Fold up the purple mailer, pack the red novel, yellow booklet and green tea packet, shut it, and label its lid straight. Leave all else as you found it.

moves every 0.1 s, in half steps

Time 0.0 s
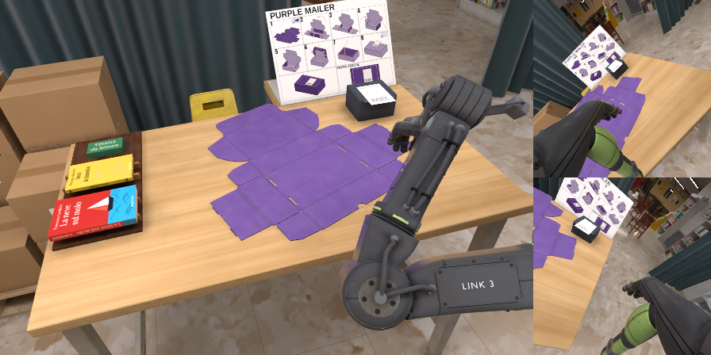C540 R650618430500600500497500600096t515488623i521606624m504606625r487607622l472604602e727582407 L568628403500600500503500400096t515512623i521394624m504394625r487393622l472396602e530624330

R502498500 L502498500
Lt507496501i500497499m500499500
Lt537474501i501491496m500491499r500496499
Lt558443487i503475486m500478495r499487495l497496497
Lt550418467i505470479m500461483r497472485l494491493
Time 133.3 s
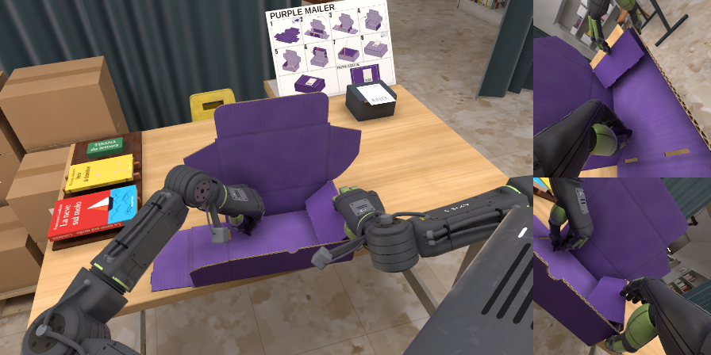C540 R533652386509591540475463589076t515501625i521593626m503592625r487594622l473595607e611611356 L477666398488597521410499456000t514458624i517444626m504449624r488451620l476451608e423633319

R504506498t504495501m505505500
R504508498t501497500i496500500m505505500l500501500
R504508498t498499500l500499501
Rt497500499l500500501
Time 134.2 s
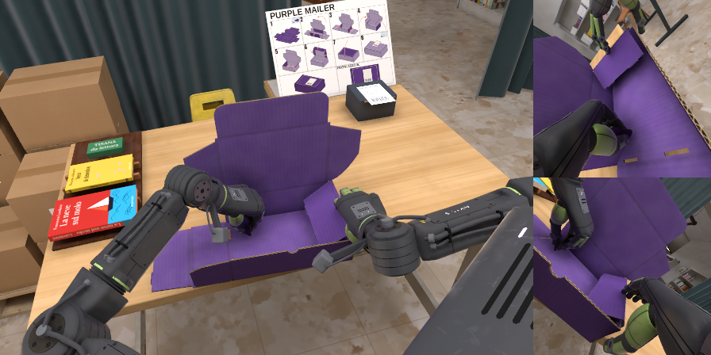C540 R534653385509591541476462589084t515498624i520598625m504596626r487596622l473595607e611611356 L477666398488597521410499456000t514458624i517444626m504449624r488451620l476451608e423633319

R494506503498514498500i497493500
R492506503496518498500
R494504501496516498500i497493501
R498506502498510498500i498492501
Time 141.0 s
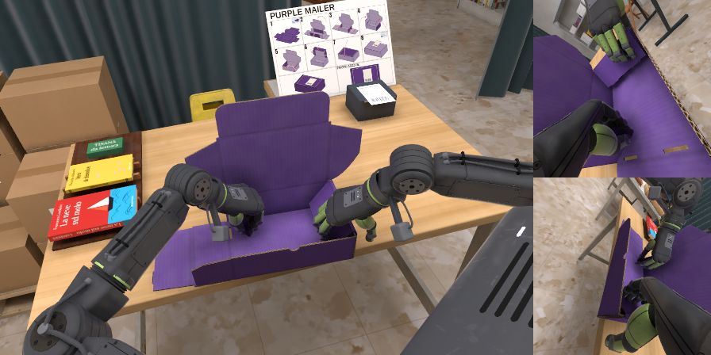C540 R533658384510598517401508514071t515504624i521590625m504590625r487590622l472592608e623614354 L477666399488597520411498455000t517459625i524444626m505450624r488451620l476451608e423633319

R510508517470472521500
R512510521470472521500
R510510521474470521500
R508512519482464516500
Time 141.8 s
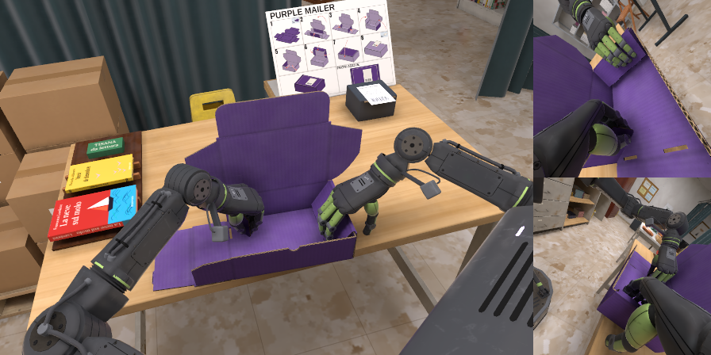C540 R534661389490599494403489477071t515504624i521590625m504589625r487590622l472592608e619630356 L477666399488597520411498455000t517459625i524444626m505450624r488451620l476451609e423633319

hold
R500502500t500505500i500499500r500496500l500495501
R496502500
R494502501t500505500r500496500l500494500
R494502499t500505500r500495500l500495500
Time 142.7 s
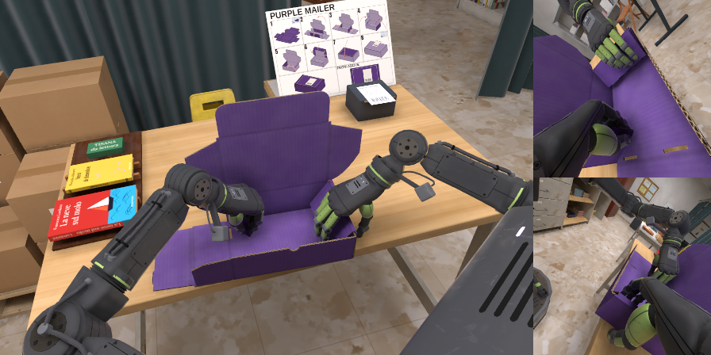C540 R532662388490599494403489477061t515513624i521589625m504589625r487585621l472579609e617631356 L477666399488597520411498455000t517459625i524444626m505450624r488451620l476451609e423633319

R496506498501500494500t500504500l500495500
R500508500503500490500t500503500l500495500
R504510500503500490500t500503500l500495500
R504510502503500492500t500503500l501500500
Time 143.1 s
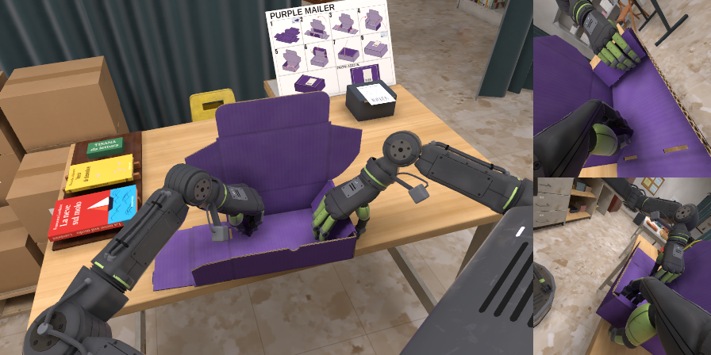C540 R531664388496600496403495477057t515517624i521589625m504589625r487586622l472574609e616629357 L477666399488597520411498455000t517459625i524444626m505450624r488451620l476451609e423633319

R506508501501498494500i500497500m500499500l500511500
R506506501501500494500t500505499i500494500m500497500r500499500l500511500
R506506501t500505499l500507500
R506506501t500505499i500495500m500497500l500501500e504494500
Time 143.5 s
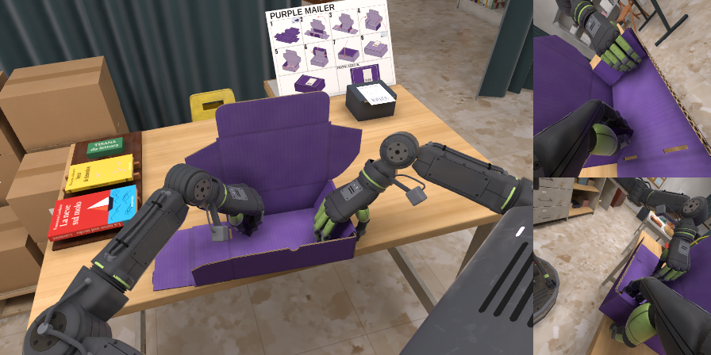C540 R532665388500600497403500477049t516522624i521586625m504587625r487585622l472584609e615629357 L477666399488597520411498455000t517459625i524444626m505450624r488451620l476451609e423633319

R508508503i500495500m500497500r500499500
R508508503t500503500m500497500
R508506501i500496500
R508500501498500502500t500503500i500496500m500498500r500499500
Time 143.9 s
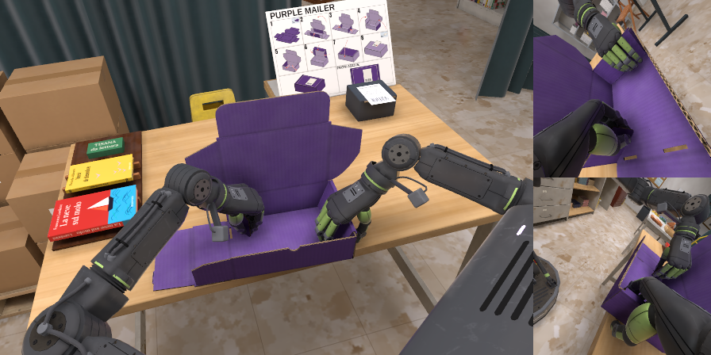C540 R533667388500600497403499477042t516526623i521583625m504584625r487584622l472584609e616629357 L477666399488597520411498455000t517459625i524444626m505450624r488451620l476451609e423633319

R508500503t500503500m500497500
R506500503498500504500t500503500i500496500m500497500
R506498501t500504499i499495500m500497500r500499500
R506498501500500504500t500505499i499494500m500497500
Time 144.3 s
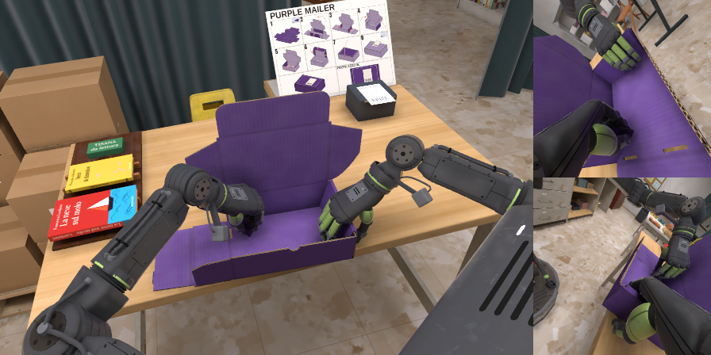C540 R535667389498600496403497477036t516529623i521580625m504581625r487584622l472584609e618630356 L477666399488597520410498455000t517459625i524444626m505450624r488451620l476451609e423633319

Rt500506499i500493500m500497500r500498500
Rt500506499i500493500m500497500
Rt500506498i500493499m500496499r500498500
Rt500506498i500493499m500496499r500498500
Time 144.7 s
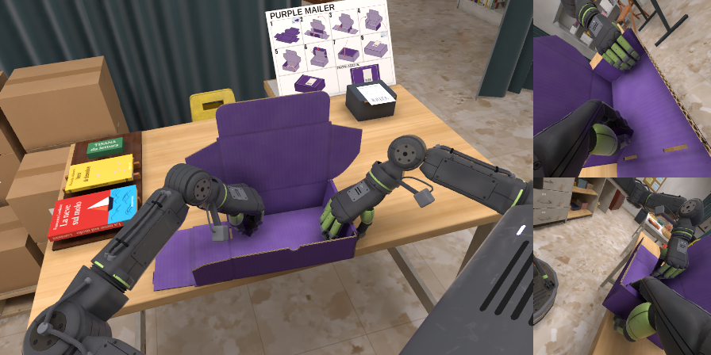C540 R535667389497600496403496477024t516536622i521575625m504577625r487582622l472584609e618630356 L477666399488597520410498455000t517459625i524444626m505450624r488451620l476451609e423633319

Rt500506498i500493498m500496499r500498500
Rt500506499i500493499m500497500r500498500l500499500
Rt501506499i500493499m500497500r500497499
Rt501507498m500497500
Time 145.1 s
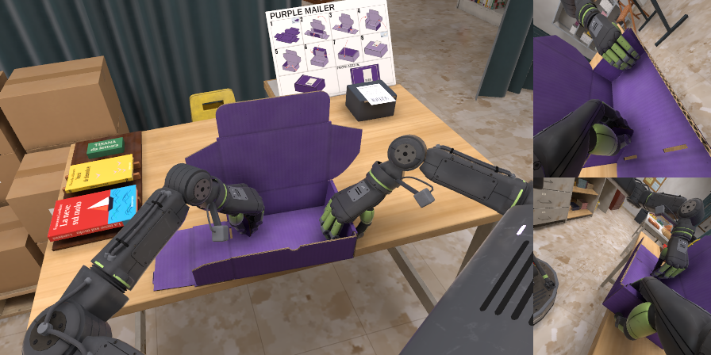C540 R535667389497600496403496477015t516541621i521570625m504572624r487579622l472583609e618630356 L477666399488597520411498455000t517459625i524444626m505450624r488451620l476451609e423633319

R500498500t501509497i500494499m500496500r500497500l500499500
R500496498t501510496i500494499
Rt501512496i499493499m500497500r500498500
Rt501513495i499493498m500497499r500497500l500499500
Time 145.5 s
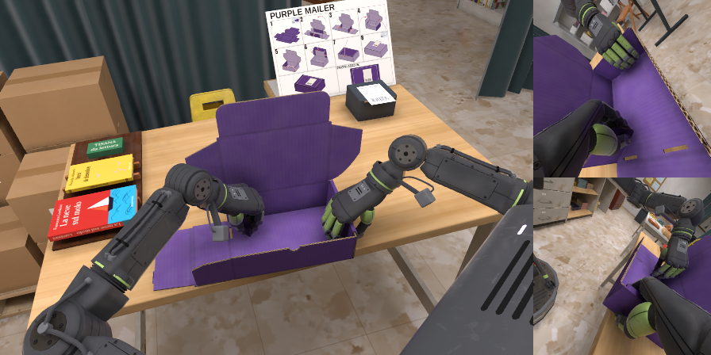C540 R535667389497600496403496477010t516543621i521567624m504568624r487576621l472582609e619630356 L477666399488597520411498455000t517459625i524444626m505450624r488451620l476451608e423633319

Rt501514494i500492498m500497499
Rt502516493i500491498m500497499r500497500l500499500
Ri500492498m500497499r500497500l500499500
Rt502517492i499492498r500497500
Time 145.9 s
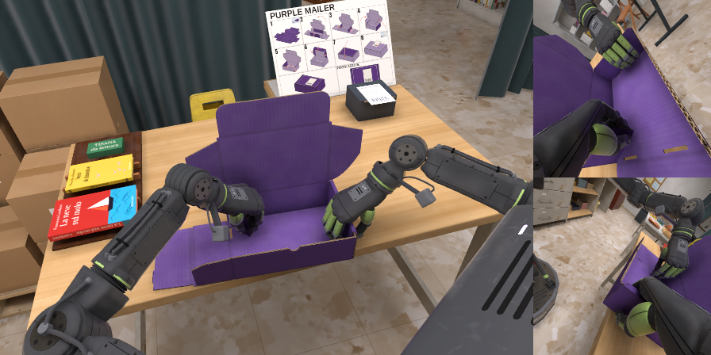C540 R535667389497600496403496477005t517544621i521564624m504565623r487572621l472581609e619630356 L477666399488597520411498455000t517459625i524444626m505450624r488451620l476451608e423633319

R496496500498500504500t502518492i499491498m500498500r500497499l500499500
R498494500497500508500t502519491m500497500r500497499l500498500
R498492502497500512500t502520490i500490497r500497500
R498492502497500514500t502522489i500488496m500496499l500498500
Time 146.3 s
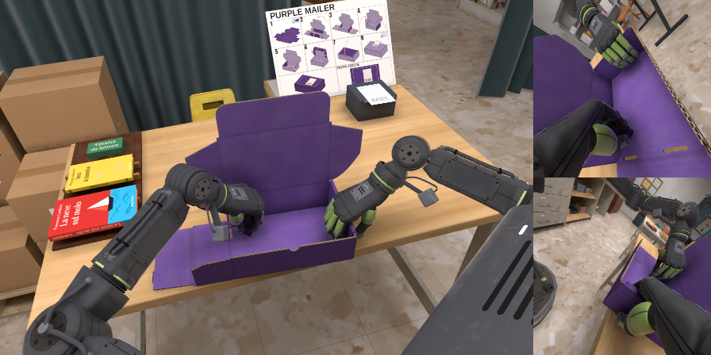C540 R535666389493600495403492477004t517545621i521564625m504564624r488569621l472579609e620632356 L477666399488597520411498455000t517459625i524444626m505450624r488451620l476451608e423633319

R500492500498500516500r500498500
R498492500496500517500r500497500l500498500
R498490502497500512500i499487496m500495498
Rr500498500
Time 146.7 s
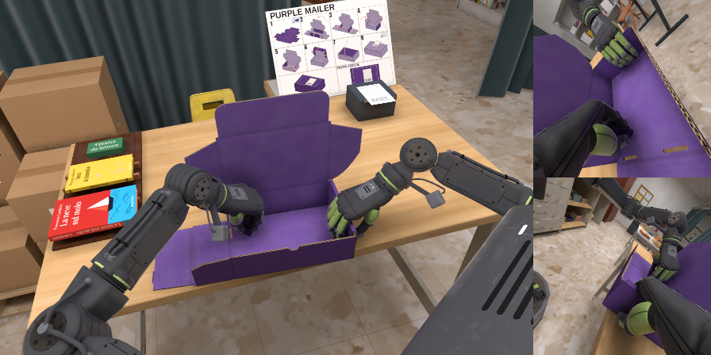C540 R536666389484598492404483477004t517545621i521564625m504564624r488566621l472577609e622635355 L477666399488597520411498455000t517459625i524444626m505450624r488451620l476451609e423633319

Rt502523488r500497500l500498500
Ri500488496
hold
R498492498r500497499
R498492498498502504500 L506518499496502500500 B500498502
R500492500498504504500 L508518503496504500500 B501496505
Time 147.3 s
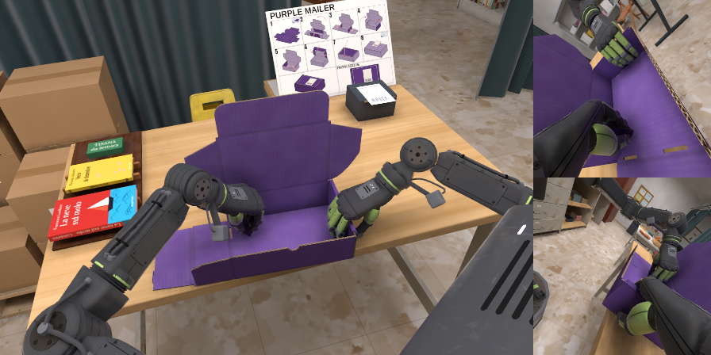C540 R535666389484598492404483477004t517545622i521564625m504563624r487563621l472576609e622635355 L477666399488597520411498455000t517459625i524444626m505450624r488451620l475451609e423633319

R502492500501504506500 L511518505496506500500 B502494508
R504494500501506506500 L513518507496506500500 B502492510
R504494500498508504500 L513518509496508500500 B502491513
R506492497498508504500 L515518510496510500500 B502489516
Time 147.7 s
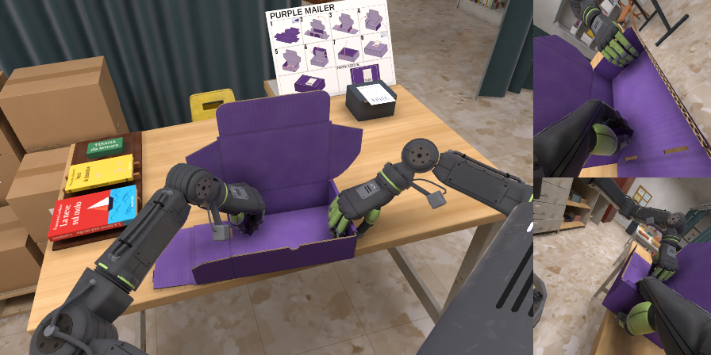C540 R536666389483598492404482478004t517545622i521564625m504563624r487563621l472576609e625635357 L477666399488597520410498455000t517459625i524444626m505450624r488451620l476451608e426633318

R506492499500508504500 L515518510496510500500 B503488518
R506492499500508504500t501524487l500499500 L517518512496510500500 B503487519
R508494499500510504500 L518518514496510500500 B503486520
R508494497500510504500 L518518514496512500500 B503485521
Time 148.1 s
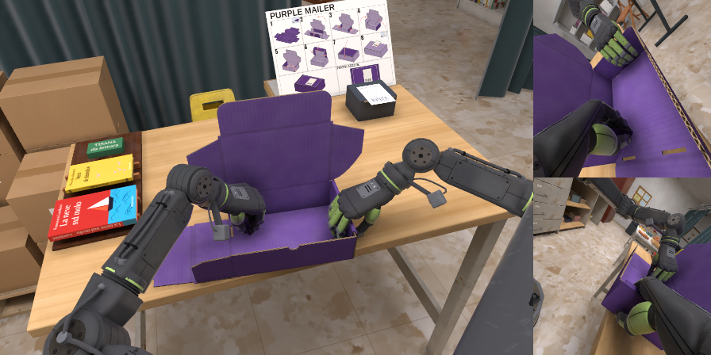C540 R536666389483598492404482478003t516545622i521564625m504563624r487563621l472575609e629635362 L477666399488597520410498456000t518459625i524444625m505450623r488451620l474451609e431634317

R510496497500510502500t501523487r500499500l500498500 L518512514496512500500 B504484522
R510496495500510502500 L518506514498512500500 B504484523
R512500495500510502500 L516504514500512502500i496516493 B504484524
R512500495500510502500t502521489m501494498r501497499l500498500 L512504515500510502500t500472485m500509496 B503485523
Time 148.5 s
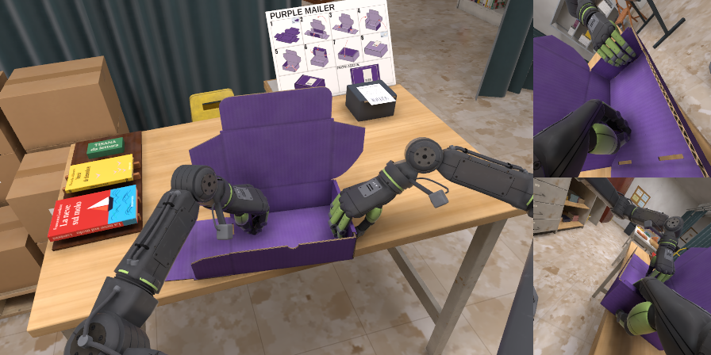C540 R536665389482598493404481479003t516547621i521565625m504564624r487563621l472573609e633635368 L479668400489598519410498457000t517453623i524449624m505445625r488451620l473451609e438635315

R512500495500510500500e520494496 L510502515500508500500t502477488i496509496m500515493r500502499 B503485522
R512500495498508500500e520492496 L510500515500508500500t503478488i497511495 B503486521
R512500495498506500500i500486495m500493497l500498500e516498496 L508500515500508502500t504475486m502514493r500501500 B503487520
R512500497500506500500 L508500515500506502500i498512495 B503488518
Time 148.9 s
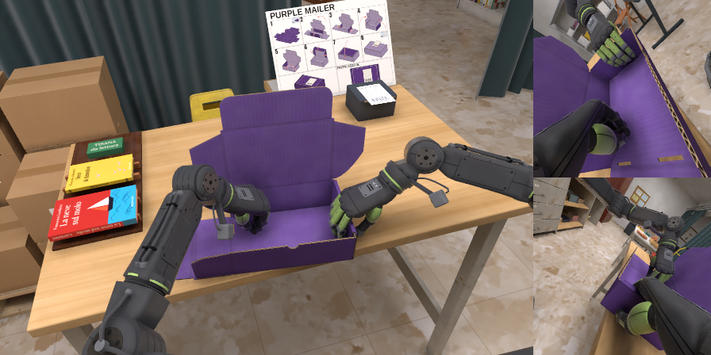C540 R536665389482598492404481479003t516547621i521566625m504565624r488563621l472572609e636634374 L480668400489598518409497458000t514453623i522449624m502445626r487450621l473451609e444635314

R510500495500506502500 L505500512500504500500 B503488516
R510500495500506502500l501498500 L505500510500504500500 B502490514
R510500495500504500500 L503500508500504500500 B502492511
R508500497500504500500 L501500506 B501494509
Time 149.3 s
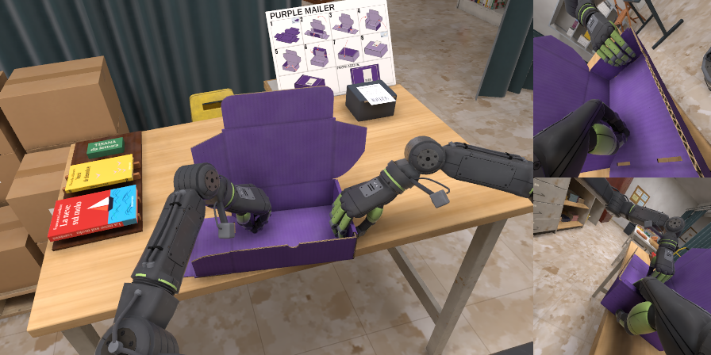C540 R537665389482598493404481479003t516547621i521566625m504564624r488563621l473569609e638634378 L480668400489598518409498458000t512454623i520449624m506443626r487450621l473451609e448635314

R506500497 L498500504502500502500 B501496506
Lm499516492 B501498504
L496500500i500511495
hold
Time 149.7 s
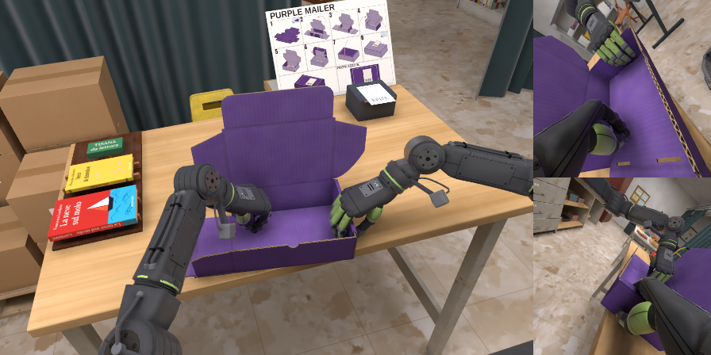C540 R536665389482598493404481480003t516547621i521566625m504564624r488563621l473569609e639634380 L480668400489598518409498458000t513454623i521450624m507443626r487449621l473451609e449635313

Li499510495m498517491
Li498511494
L498500500
Li499510495m496516492
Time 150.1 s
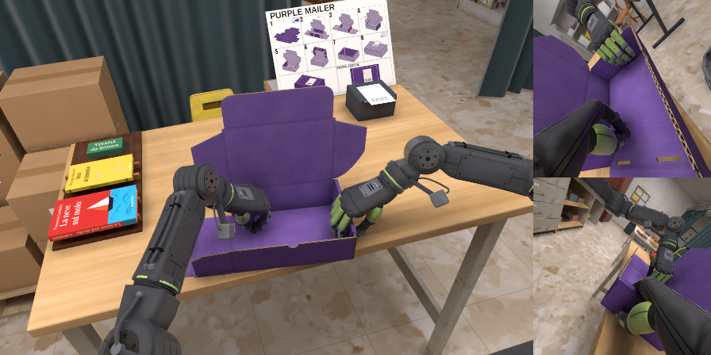C540 R536665389482598493404481480003t516547621i521566625m504564624r488563621l473569609e639634380 L480668400489598519409498458000t513454623i521450623m509443626r487450621l473451609e449635313

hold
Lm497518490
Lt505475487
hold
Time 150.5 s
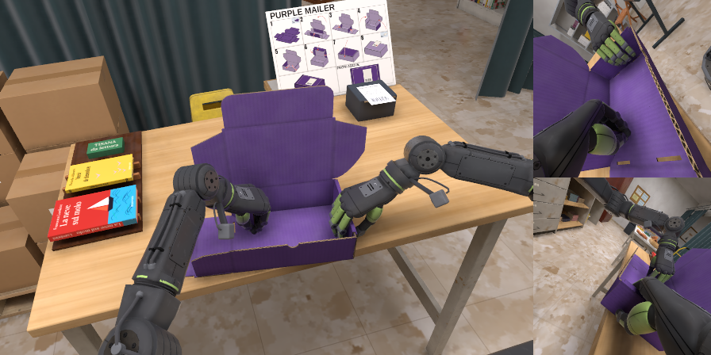C540 R536665389482598493404481480003t516547621i521566625m504564624r488563621l473569609e639634380 L480668400489598519409497458000t513453622i523451623m502445626r487449621l473451609e449635313

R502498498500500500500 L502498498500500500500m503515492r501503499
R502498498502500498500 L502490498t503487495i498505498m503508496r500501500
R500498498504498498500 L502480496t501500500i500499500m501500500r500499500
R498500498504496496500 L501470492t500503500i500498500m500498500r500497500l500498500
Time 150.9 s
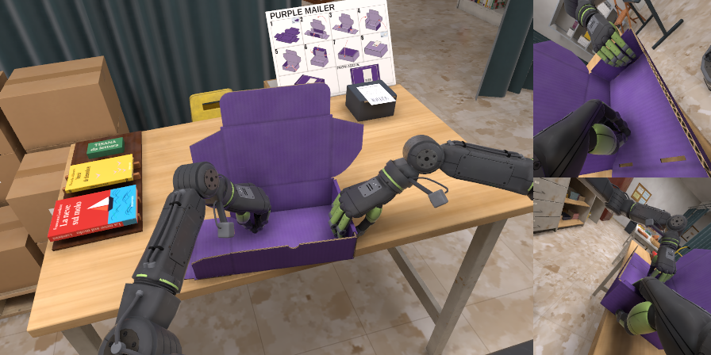C540 R536665389484598494404483479003t516547621i521566625m504565624r488563621l473569609e638633380 L480667400489598518409497458000t513454623i522449624m501444626r487449621l473451609e449635314

R498500498503496494500 L503466488t500504500i501497500m500496500r500496500l500495500
R498500496505496493500i499486496r500498500l500499500 L506468479t501511500i501490500m500491499r499485502l499485500
R498500496505496493500 L511474469t502520502i500487501m501489500r500483501l499480501
R499502494503494494500 L523484465493492493500t502518501i499485501m502488499r501489499
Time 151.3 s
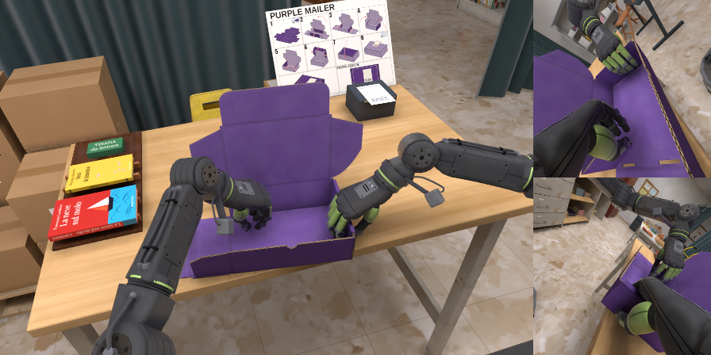C540 R536665389488599497404488476003t516547621i521566625m504564624r488563621l473568609e635631381 L481661396489598519409498458013t514465624i523440624m501435625r487436623l472437609e447633311

R505502489503492494500m500493497r500497499l500499500 L539496472482480478500t501512501i498489501m501492500r501495499l500490500
R508502485502490496500 L550504479472472467500m502496500r500495500l500495499
R510502485502488496500 L552508480470470463500t500503500
R512504483502488496500 L554506482474466463500r500497500
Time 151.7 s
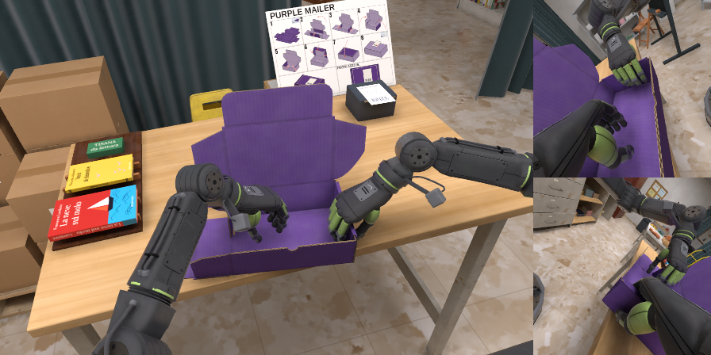C540 R536665387492600498405491469003t517547621i520566625m504564623r488561621l473567609e634630381 L491661390508600502419508442034t515477624i522429625m503428625r487428622l472426609e447635310

R512504481502488496500 L555504486480460464500
R512504481502488496500 L557500490484458463500e489510473
R510504483502488496500 L560498494486456465500
R510504485502488496500 L560500494486456465500
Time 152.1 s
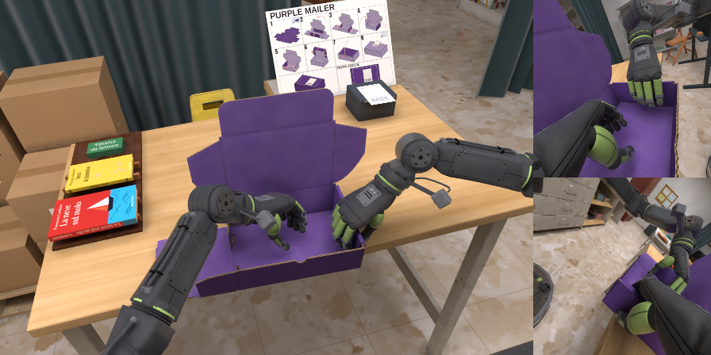C540 R538665384494600498408494461003t517547621i520566625m504563623r488561621l473567609e634630381 L504662388535593497445518419035t515478624i521429625m504428625r488428622l472426609e445638304

R510504483501488494500i500484495m501493497r500500501l500499500 L560500494488456465500
R510504485502490496500 L546498493491464473500
Rt500521488m501494498r500498499 L524496495497482486500
hold
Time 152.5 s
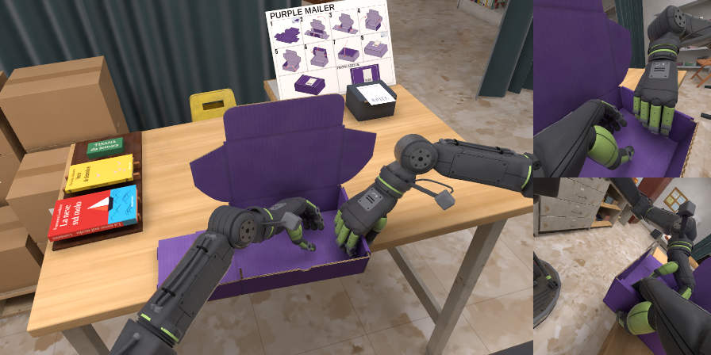C540 R540665381496600499410496456003t517547621i520567625m504563623r488560621l473567609e634630381 L514661387553585502470521407035t515478624i521429625m504428625r488428622l472426609e444639300

Rt499521488r500498499l500499500
hold
hold
hold
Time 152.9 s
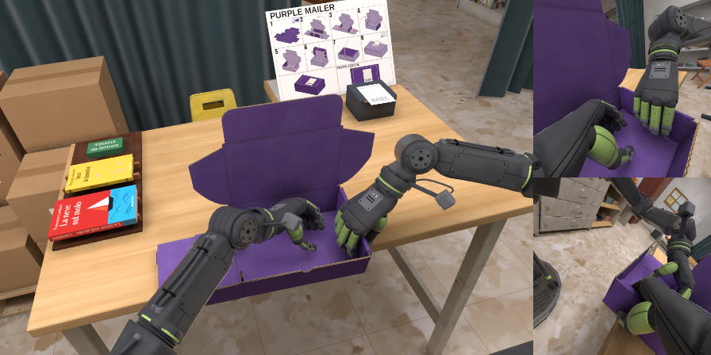C540 R540665382496600499410496456003t517547621i520567625m505563623r488560621l473566609e634630381 L514662387553585502470521407035t515478624i521429625m504428625r488428622l472426609e444640300

Rl500499500 L502496496
hold
hold
hold
